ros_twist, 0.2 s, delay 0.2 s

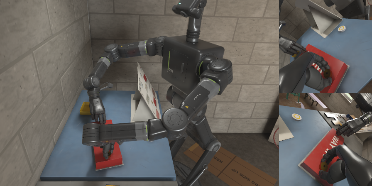R 456 -126 63, 0 0 -100, 7 100 0, 21, tips 16 28 124, 24 63 126, 6 64 126, -10 40 66, -21 39 59. L 506 118 65, 0 0 -100, 63 77 0, 21, tips 15 -28 125, 24 -64 126, 7 -64 126, -10 -40 66, -21 -39 60. Base. Camera 707 760 750, -42 -77 -49, -88 47 3

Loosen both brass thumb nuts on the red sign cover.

right_twist: {linear: {x: 0.001, y: -0.002, z: 0.000}, angular: {x: 0.01, y: 0.00, z: 1.64}}
right_gripper: {position: 0.003}
right_thumb: {thumb_x: 0.004, thumb_y: 0.049, thumb_z: -0.014}
right_index: {index_x: -0.003, index_y: -0.025, index_z: -0.008}
right_middle: {middle_x: 0.000, middle_y: -0.027, middle_z: -0.009}
right_ring: {ring_x: 0.000, ring_y: 0.000, ring_z: -0.008}
right_little: {little_x: 0.004, little_y: 0.000, little_z: -0.015}
left_twist: {linear: {x: 0.000, y: 0.000, z: -0.002}, angular: {x: -0.02, y: 0.00, z: 1.66}}
left_gripper: {position: 0.003}
left_thumb: {thumb_x: 0.001, thumb_y: -0.024, thumb_z: -0.008}
left_index: {index_x: 0.001, index_y: 0.014, index_z: -0.003}
left_middle: {middle_x: 0.000, middle_y: 0.015, middle_z: -0.005}
left_ring: {ring_x: 0.000, ring_y: 0.000, ring_z: -0.007}
left_little: {little_x: 0.003, little_y: -0.003, little_z: -0.007}
cmd_vel: {linear: {x: 0.000, y: 0.000}, angular: {z: 0.00}}
